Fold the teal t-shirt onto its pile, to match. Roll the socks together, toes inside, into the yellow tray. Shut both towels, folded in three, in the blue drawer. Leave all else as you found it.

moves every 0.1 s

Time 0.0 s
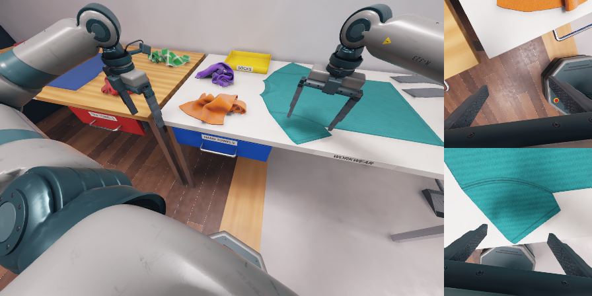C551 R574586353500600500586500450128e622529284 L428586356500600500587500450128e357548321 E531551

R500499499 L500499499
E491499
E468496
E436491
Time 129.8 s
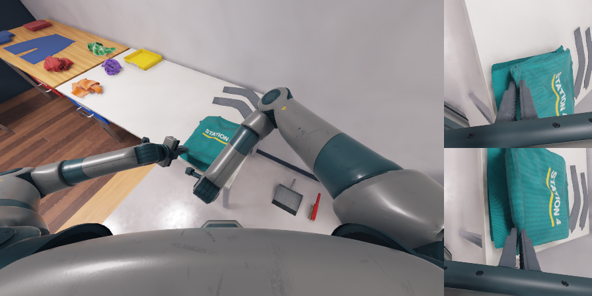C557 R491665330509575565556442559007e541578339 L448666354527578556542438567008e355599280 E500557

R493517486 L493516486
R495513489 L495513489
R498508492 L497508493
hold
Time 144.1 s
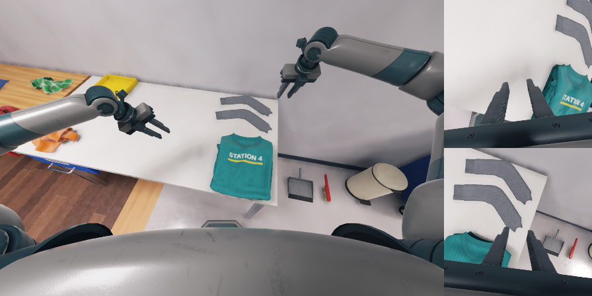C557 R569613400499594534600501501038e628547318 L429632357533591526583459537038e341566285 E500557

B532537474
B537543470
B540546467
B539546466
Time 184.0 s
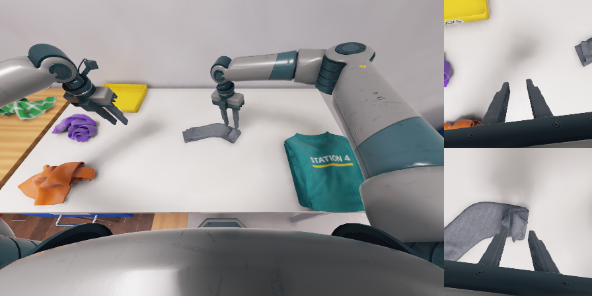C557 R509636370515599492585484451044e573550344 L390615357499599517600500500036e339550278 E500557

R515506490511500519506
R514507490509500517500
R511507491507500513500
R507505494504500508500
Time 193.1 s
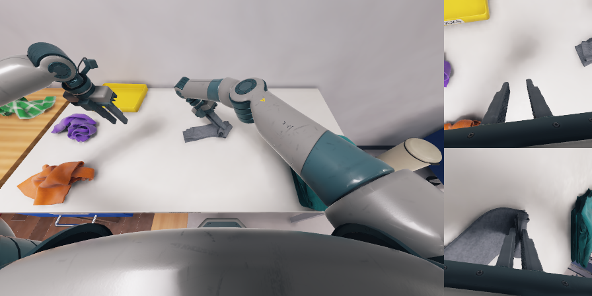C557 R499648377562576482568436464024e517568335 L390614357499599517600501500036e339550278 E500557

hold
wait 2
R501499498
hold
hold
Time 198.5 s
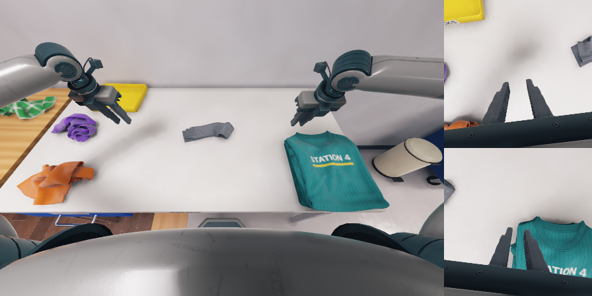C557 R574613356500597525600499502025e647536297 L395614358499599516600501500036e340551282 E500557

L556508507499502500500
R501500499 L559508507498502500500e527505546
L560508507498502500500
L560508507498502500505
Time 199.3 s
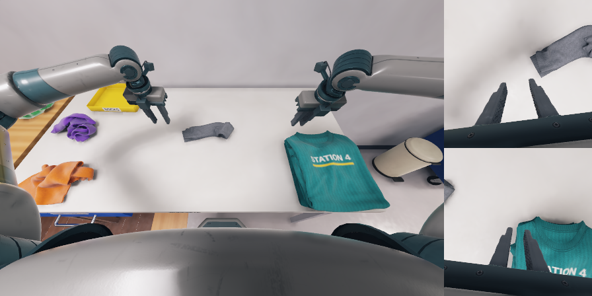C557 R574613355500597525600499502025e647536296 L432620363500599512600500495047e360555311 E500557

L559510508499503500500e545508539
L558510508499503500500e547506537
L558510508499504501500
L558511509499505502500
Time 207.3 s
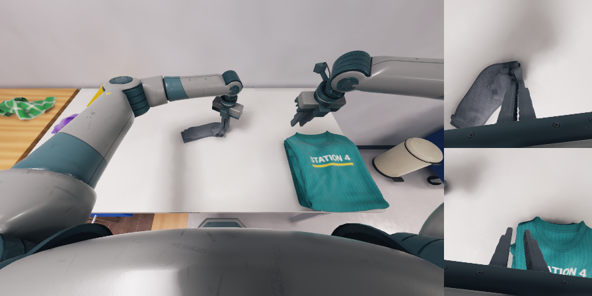C557 R573613355500597525600499502025e646536296 L499647376495600503591505460004e424570341 E500557

L489485502494491484500
L488486502495490484500
L487487502495489484500
L487488502495489485500
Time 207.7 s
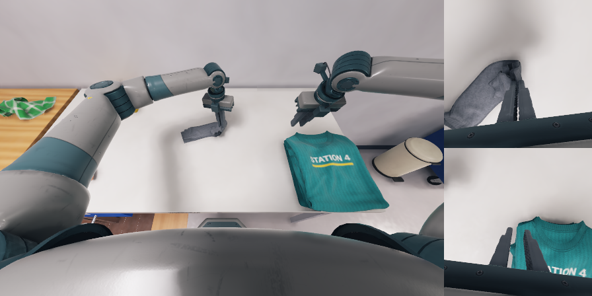C557 R573614355500597525600499502025e646536296 L495642377513599497595487470004e412572338 E500557

L487489503496489485500
L487492503496490484500
L486496502497490484500
L485501501497490484500e465516481
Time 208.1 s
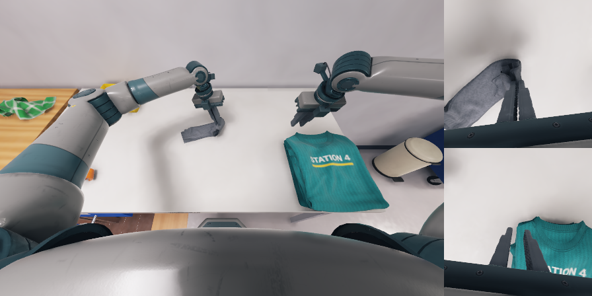C557 R573614355500597525600499502025e646536296 L491640378530595495593469482004e400576333 E500557

L484504500498489484500
L484508500498489484500
L484510500498490484500
L484512500499491484500
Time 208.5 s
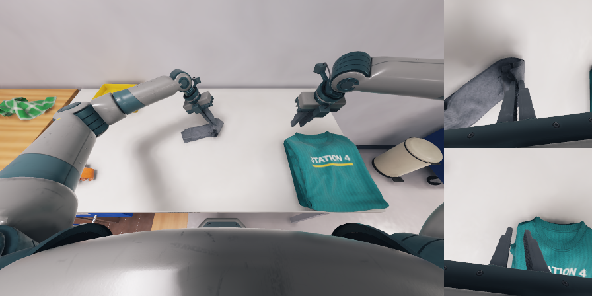C557 R574614355500597525600499502025e646536296 L487642379547588497588453494004e389582326 E500557

L484514501500492485500
L486513500500493488500
L489511500500495491500
L494507500500497494500
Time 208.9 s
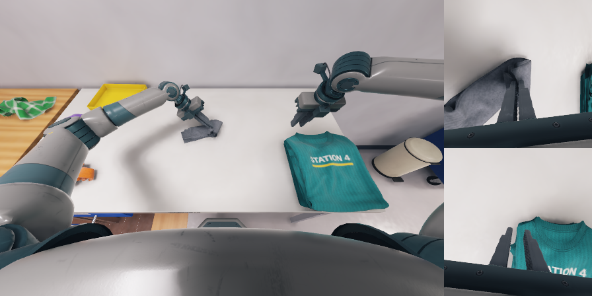C557 R574614355500597525600499502025e647536296 L482647379560580501580440501004e382589318 E500557

hold
hold
hold
L499499499
hold
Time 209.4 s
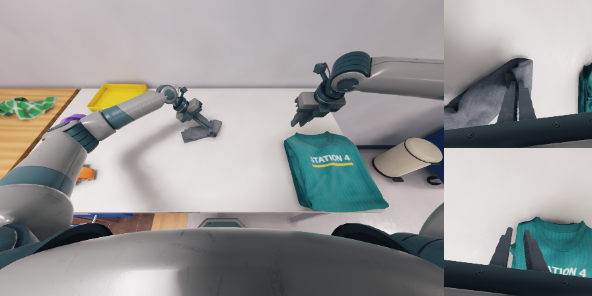C557 R574614355500597525600499502025e646536296 L482648379562579502578438502004e381591316 E500557

L499499499500500500518
hold
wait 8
L501499498
hold
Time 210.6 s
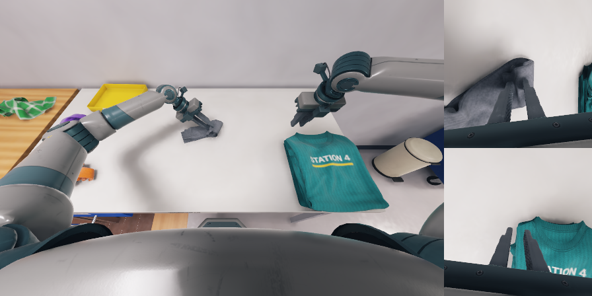C557 R574614355500597525600499502025e646536296 L482648379562579502578438502022e380591316 E500557

hold
hold
L494494499500500501500
L488487499
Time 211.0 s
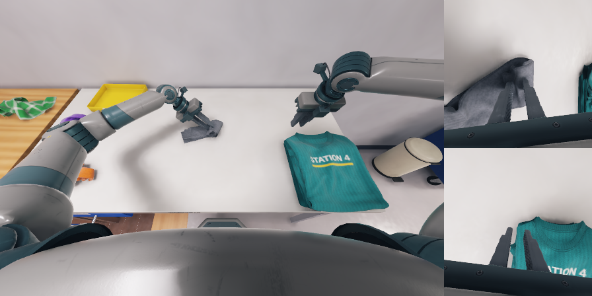C557 R574614355500597525600499502025e646536296 L481647379561579502579439502022e380590316 E500557

L483479500500499503500
L483475499499500506505
L487475498499500511500
L494477499499501515500
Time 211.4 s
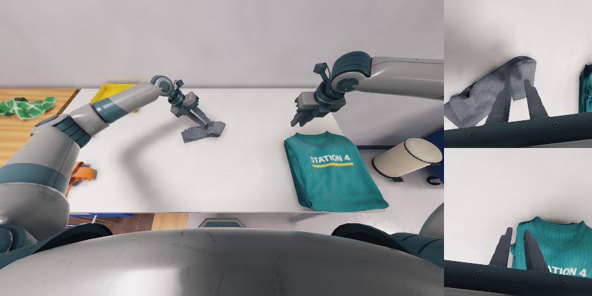C557 R574614355500597525600499502025e647536296 L476640379555583502583445503027e378585317 E500557

L501480499500501519500
L505482499500501520507e526468529
L507485499500501521500
L508488499500501521500
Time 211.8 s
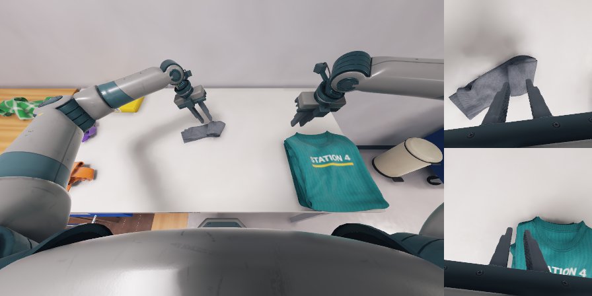C557 R574614355500597525600499502025e646536296 L478634379535594501593465502034e384575326 E500557

L509493498500502521500
L509497498501503521500
L510499498501504521500
L511500499501505520500
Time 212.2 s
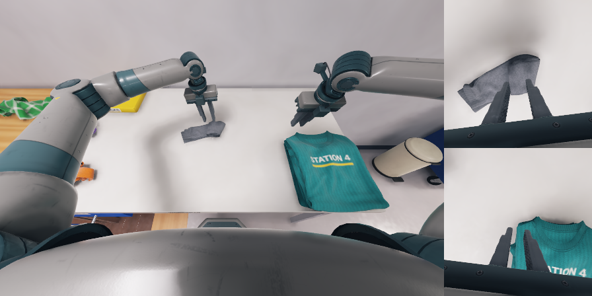C557 R573613355500597525600499502025e646536296 L481633379512599500599488499034e397568334 E500557

L512500498501506520500
L513501498501505519506
L512501499501505517500
L510501499501504513500
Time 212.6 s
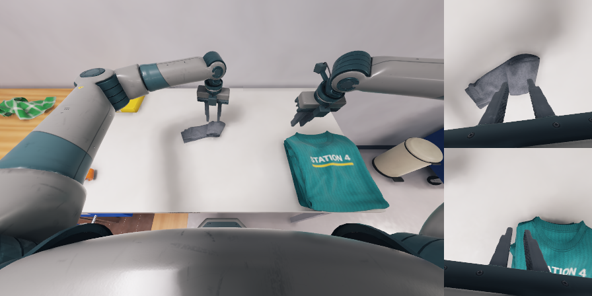C557 R573614355500597525600499502025e646536296 L485634378492600501599508493040e413564340 E500557

L506500499501502509500
hold
hold
L499499499500500500500
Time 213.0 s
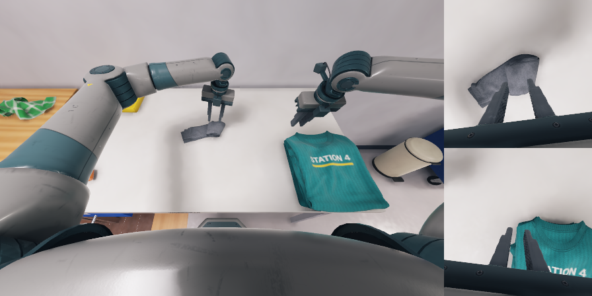C557 R573613355500597525600499502025e646536296 L486634379486599501599514492040e419562341 E500557

hold
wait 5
L498499498
hold
L498499499
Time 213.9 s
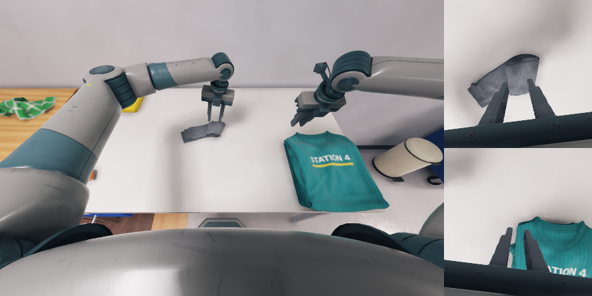C557 R573613355500597525600499502025e646536296 L486634378486599501599514491040e419562341 E500557

hold
hold
L504501499500503501500
L510503499501506502500
L517507499501510505500
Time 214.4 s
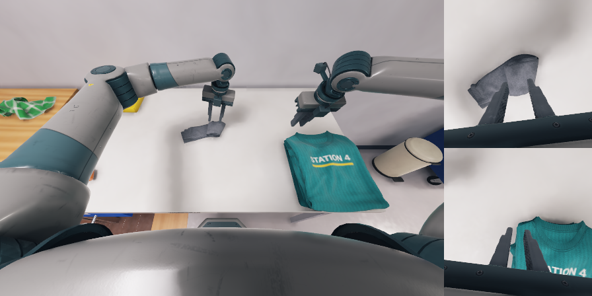C557 R573613355500597525600499502025e646536296 L488635379485599502598515489040e420562342 E500557

L521511499502513506500
L518515500502514507500
L513519500502513506500
L506524500501509504500e519508500
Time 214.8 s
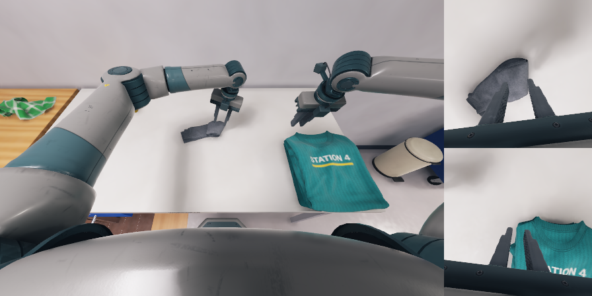C557 R573614355500597525600499502025e646536296 L493639379479598506594522475040e429564342 E500557

L501529500501505502497
L499528500500502501497
L498524499
L498515499
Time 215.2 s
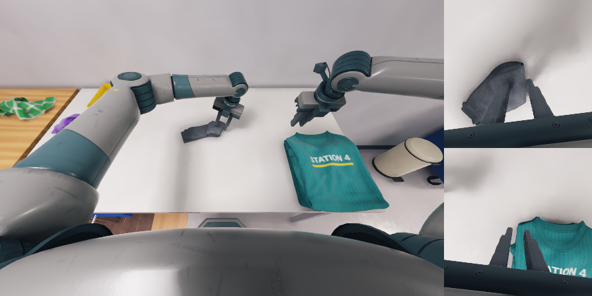C557 R573613355500597525600499502025e646536296 L494648379477597507593524471037e432568342 E500557

L498507499
hold
hold
L499500499
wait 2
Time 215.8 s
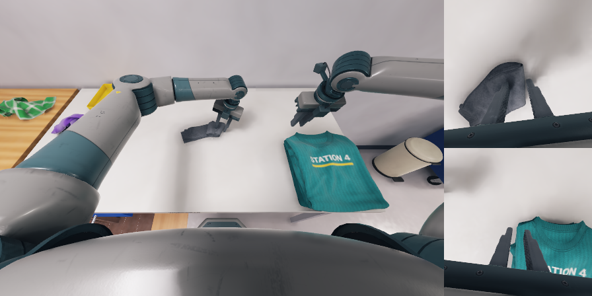C557 R573614355500597525600499502025e646536296 L494651379477597507593524471037e432569342 E500557

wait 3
L499500499
L499501499
L499502499
L499503499
L499504499
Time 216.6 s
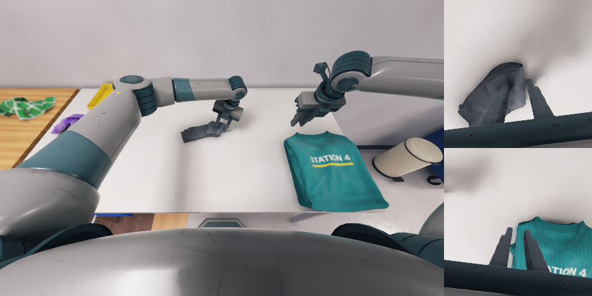C557 R573614355500597525600499502025e646536296 L494651379477597507593524471037e432569342 E500557

L499504499
L499504499
L499503499500500499496
hold
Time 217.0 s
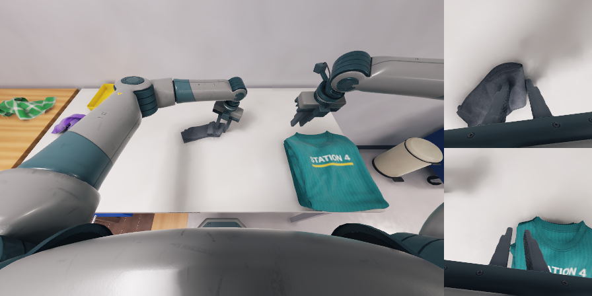C557 R573614355500597525600499502025e646536297 L494652379476597507593525471033e433570342 E500557

L498502500500500499492
L497502500
L496502500500500500495
L496502500
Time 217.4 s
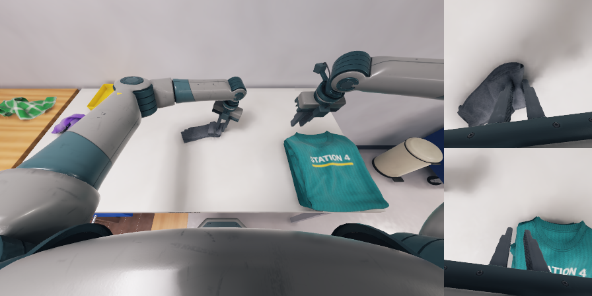C557 R573614355500597525600499502025e646536297 L493652380477597507593525471021e432570342 E500557

L496503500500500499494
L495503500
L495503500500500499494
L495502500
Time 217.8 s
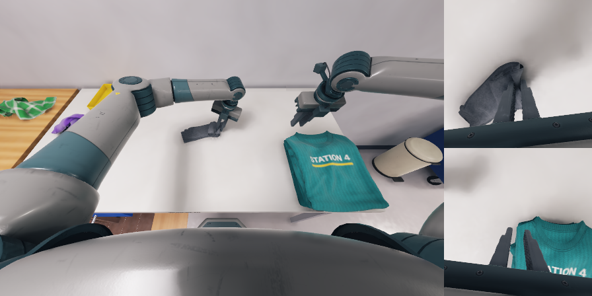C557 R573614355500597525600499502025e646536297 L492652380477597507593524471011e431570342 E500557

L495503500500500500494
L495503500500500500494
L495503500
L495502500
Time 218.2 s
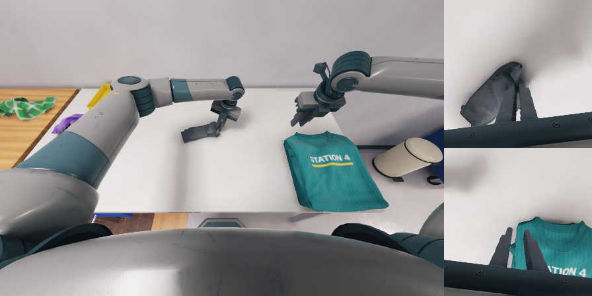C557 R573614355500597525600499502025e646536297 L491652380476597507593525471007e430570342 E500557

hold
hold
hold
hold
L497497499499499497500
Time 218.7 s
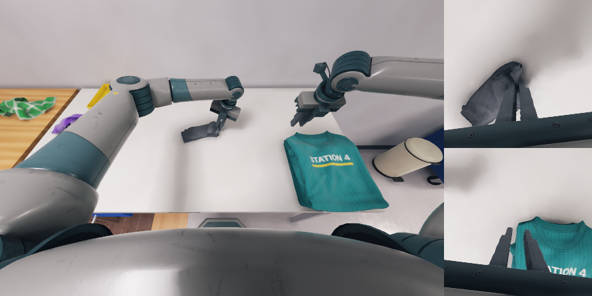C557 R573614355500597525600499502025e646536297 L491652380477597507593524471007e430570342 E500557

L495495499499497494500
L492489500498495489500
L490485500497494486500
L490481500496493484500
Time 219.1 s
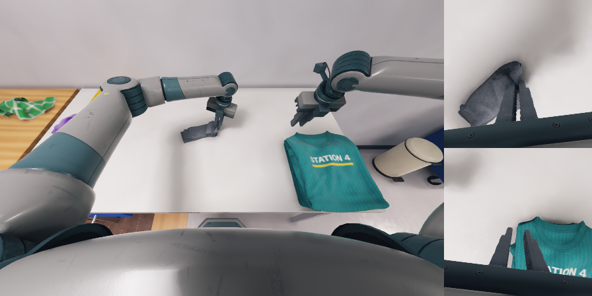C557 R573614355500597525600499502025e646536296 L489649380486599504596515475007e422570340 E500557

L491481500496493484500
L491482500496492484500
L490483500497491484500
L489485499498490484500
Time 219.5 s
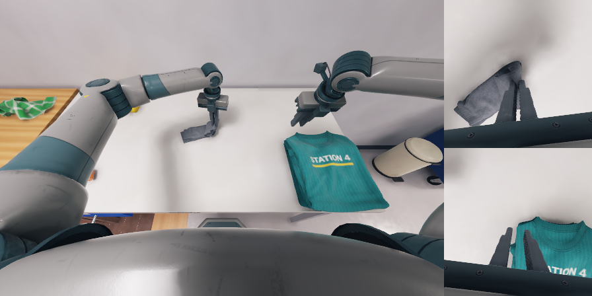C557 R573613355500597525600499502025e646536296 L486644381504600500598497483007e410570338 E500557

L488486498498489484500
L488488497498489484500
L488489496498489484500
L487492496499490484500
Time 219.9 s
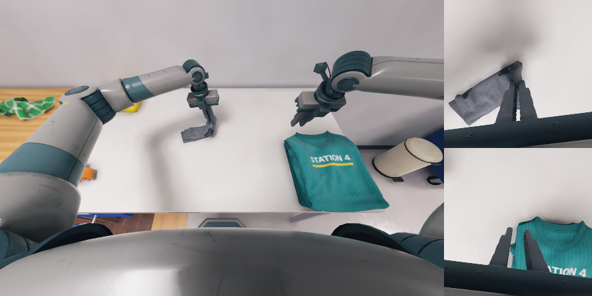C557 R573613355500597525600499502025e646536296 L483640380521598500598479495007e397573333 E500557

L487495496500490484500e462512479
L487499495500490483500
L486503494501490483500
L486506493501489484500
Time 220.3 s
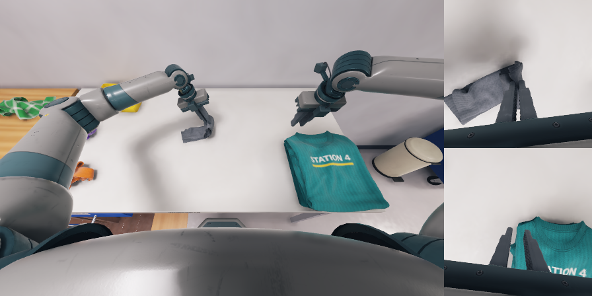C557 R573613355500597525600499502025e646536296 L479639379539592503592461506006e385577325 E500557

L485508492501490484500
L486510493502490484500
L486512493502491485500
L488512494502493487500
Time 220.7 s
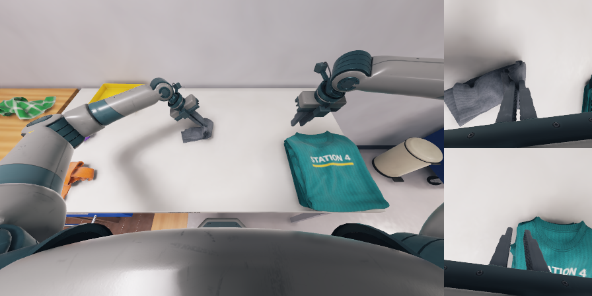C557 R574613355500597525600499502025e647536296 L475642377554584510583446515006e374584314 E500557

L490510496502495490500
L494506497
L497503498
hold
